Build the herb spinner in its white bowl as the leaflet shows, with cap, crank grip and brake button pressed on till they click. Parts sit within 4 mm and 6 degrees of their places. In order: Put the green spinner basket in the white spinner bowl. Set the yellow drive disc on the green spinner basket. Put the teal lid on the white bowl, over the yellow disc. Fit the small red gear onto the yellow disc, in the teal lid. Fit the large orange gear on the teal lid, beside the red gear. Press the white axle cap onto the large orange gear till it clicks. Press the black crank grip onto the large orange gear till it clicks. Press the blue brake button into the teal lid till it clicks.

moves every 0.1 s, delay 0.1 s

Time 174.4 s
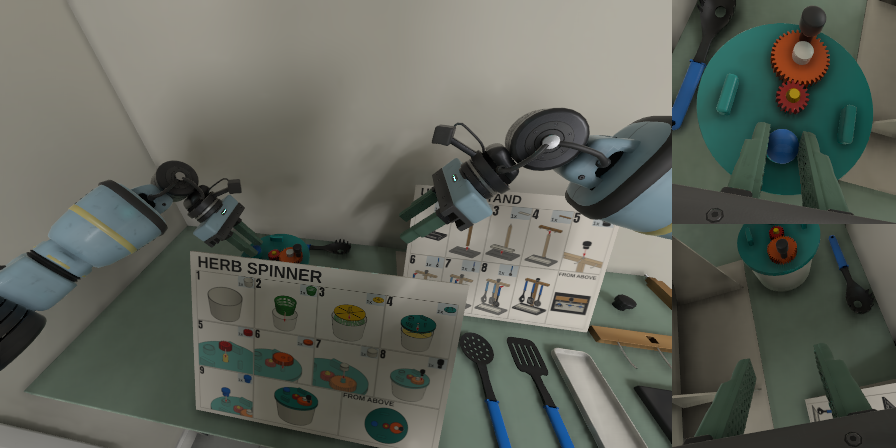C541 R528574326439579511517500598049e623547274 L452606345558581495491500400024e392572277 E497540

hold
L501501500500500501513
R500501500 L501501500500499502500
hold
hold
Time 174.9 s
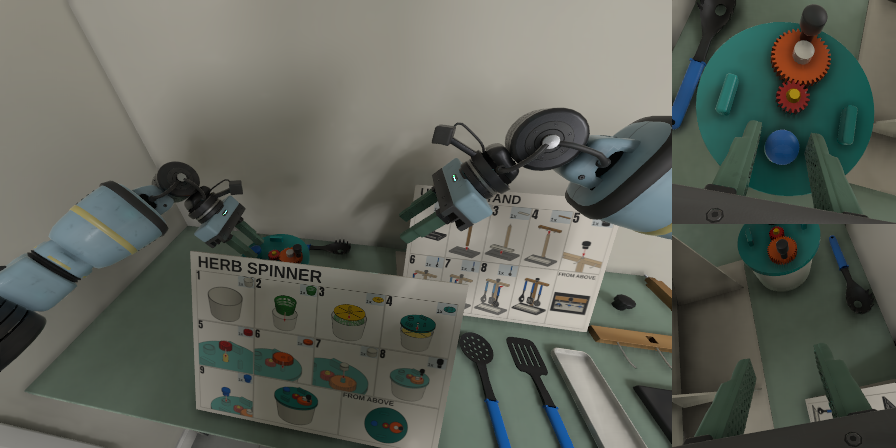C541 R528574326439579511517500598049e623547275 L452607345557582496492500400037e392572277 E497540

hold
hold
L500487499
L499474499500500500540
L498464497500501500540
L497460494499502499540
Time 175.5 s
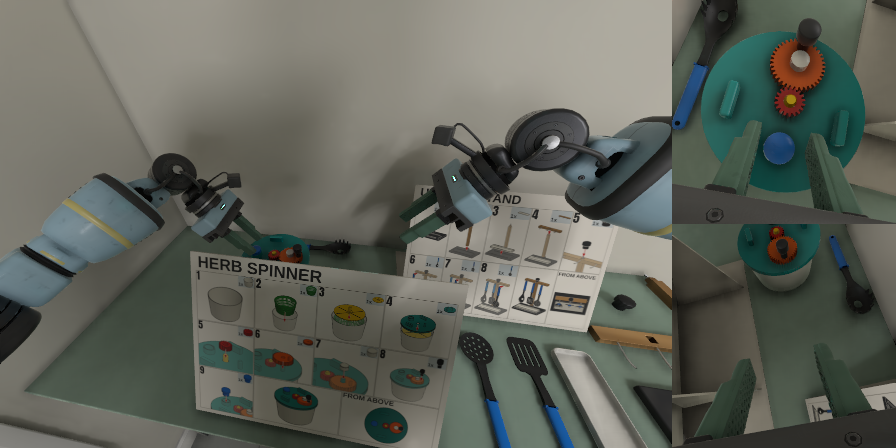C541 R528574326439579511517500598049e623547275 L452601345557582496493501400040e391569277 E497540

L497457494499502499500
L497457495500502500500
L498462497
L499469498500501500500
L500483499499501500500
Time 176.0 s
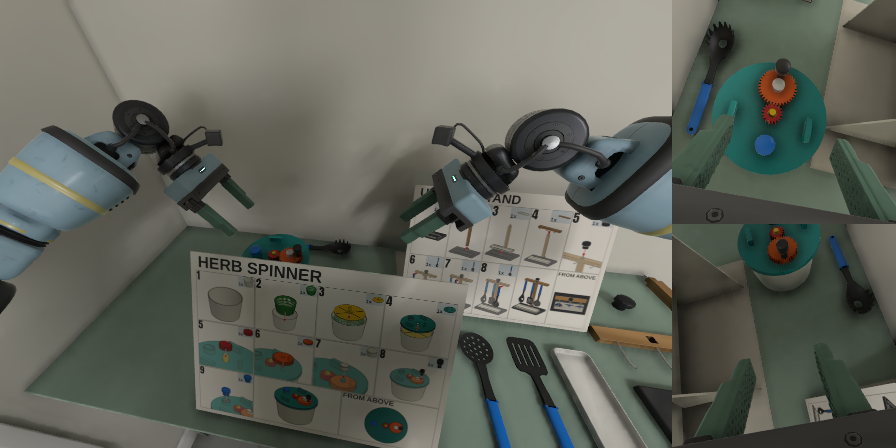C541 R528574326439579511517500598049e623547275 L450579343557582494489500401080e390559279 E497540

hold
L500500500
hold
hold
hold
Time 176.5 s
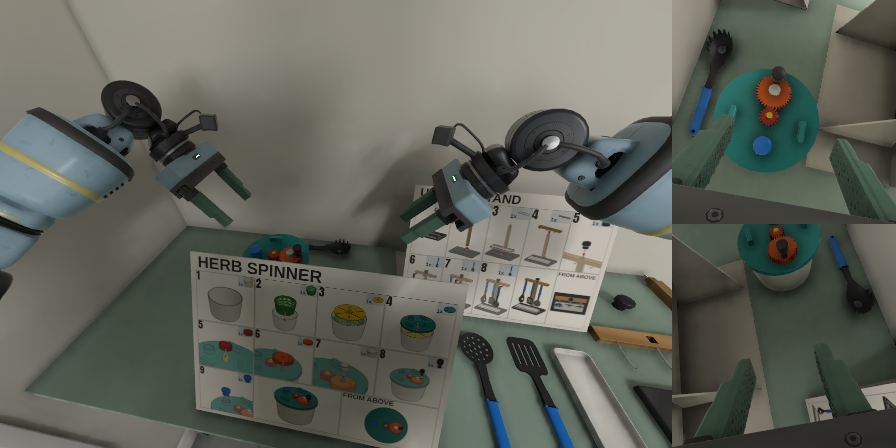C541 R528574326439579511517500598049e623547275 L450574342557582493489499401080e391557280 E497540

hold
hold
hold
hold
hold
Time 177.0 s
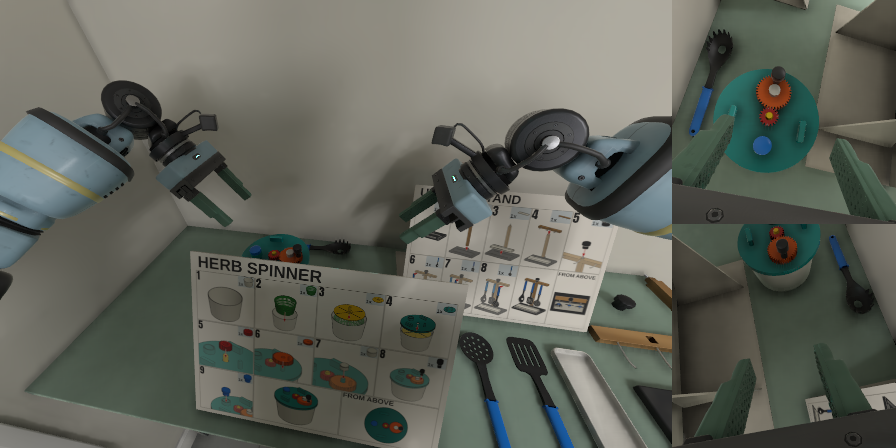C541 R528574326439579511517500598049e623547275 L450574342557582493489499401080e391557280 E497540

done
